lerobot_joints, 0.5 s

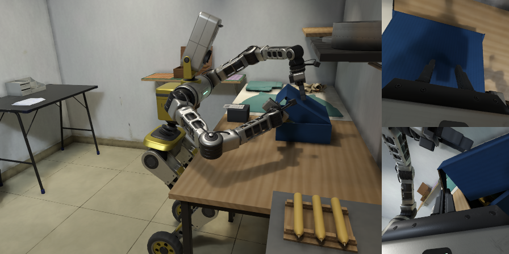R joints 64 44 -62 99 -29 43 -34, 457 -8 928, -1 100 0, 77 1 -64, 2. L joints 122 14 -110 64 111 -84 46, 570 87 949, 26 0 -97, 0 -100 0, 49. Torso joints 216. Base. Camera 526 -1364 1307, -32 88 -34, 94 33 -4
{"right_j1.pos": 63.8, "right_j2.pos": 44.1, "right_j3.pos": -62.3, "right_j4.pos": 99.0, "right_j5.pos": -29.3, "right_j6.pos": 42.8, "right_j7.pos": -33.7, "right_grip.pos": 2, "left_j1.pos": 121.8, "left_j2.pos": 14.5, "left_j3.pos": -109.9, "left_j4.pos": 64.0, "left_j5.pos": 111.5, "left_j6.pos": -83.7, "left_j7.pos": 45.7, "left_grip.pos": 44, "t1.pos": 215.7, "forward.pos": 0.0, "left.pos": 0.0, "turn_left.pos": 0.0}

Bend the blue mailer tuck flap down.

{"right_j1.pos": 62.4, "right_j2.pos": 42.5, "right_j3.pos": -60.9, "right_j4.pos": 96.6, "right_j5.pos": -30.8, "right_j6.pos": 44.5, "right_j7.pos": -44.0, "right_grip.pos": 0, "left_j1.pos": 121.9, "left_j2.pos": 15.0, "left_j3.pos": -110.0, "left_j4.pos": 65.4, "left_j5.pos": 111.3, "left_j6.pos": -83.4, "left_j7.pos": 46.3, "left_grip.pos": 44, "t1.pos": 215.2, "forward.pos": -0.2, "left.pos": 0.0, "turn_left.pos": 0.0}
